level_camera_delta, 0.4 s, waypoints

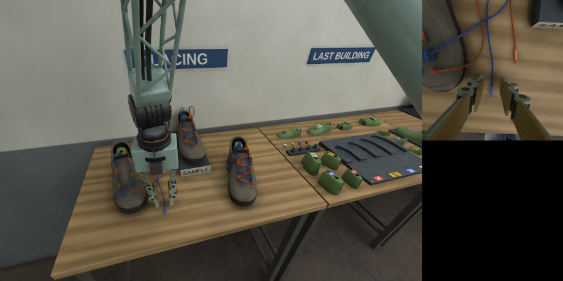R -145 547 435, 0 100 -1, 98 0 18, 34. Camera 585, 2 56 83, 100 -3 0

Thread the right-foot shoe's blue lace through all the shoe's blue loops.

R500514502501500500486
